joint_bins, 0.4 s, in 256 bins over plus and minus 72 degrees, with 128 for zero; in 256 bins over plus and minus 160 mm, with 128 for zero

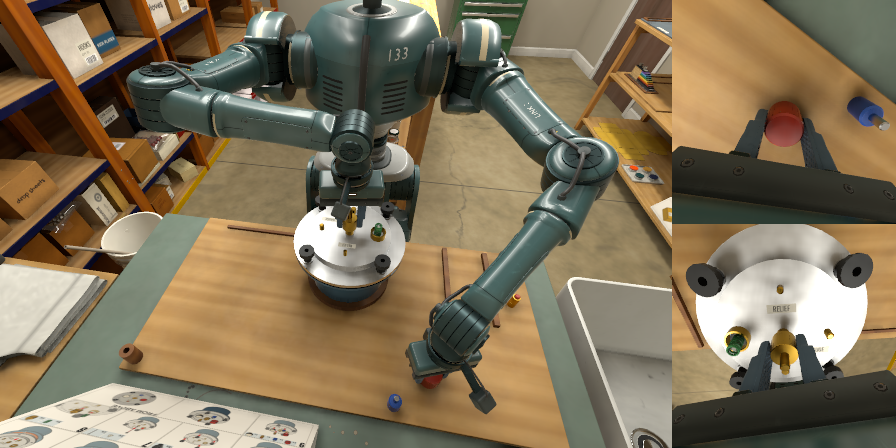R joints 99 15 -96 107 -77 85 81, 342 4 212, -11 -2 -99, 16 -99 0, 29. L joints 84 27 -113 67 -85 65 -120, 553 194 35, 0 1 -100, 33 -94 -1, 40. Torso joints 480. Base. Camera 774 51 676, -67 -12 -74, -16 99 -1

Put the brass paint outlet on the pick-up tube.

126 128 127 128 126 127 128 56 128 128 128 128 128 128 128 82 128 128 128 128
